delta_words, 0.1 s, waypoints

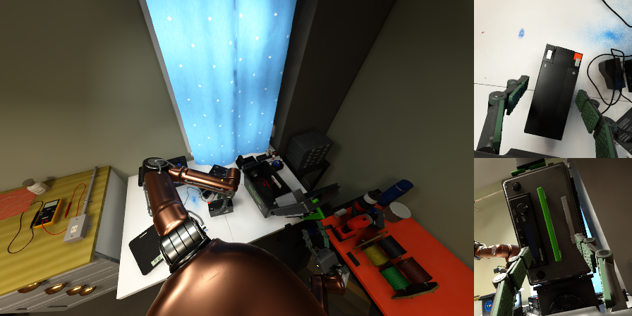R 360 779 257, -36 -60 72, 90 0 45, 80. L -101 909 453, -31 95 -8, -24 0 97, 86. Camera 1010, 0 74 68, 100 0 0

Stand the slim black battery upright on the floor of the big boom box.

R right 6 down 4 near 12 tipaway 0 open 1 L down 32 ccw 1 close 3
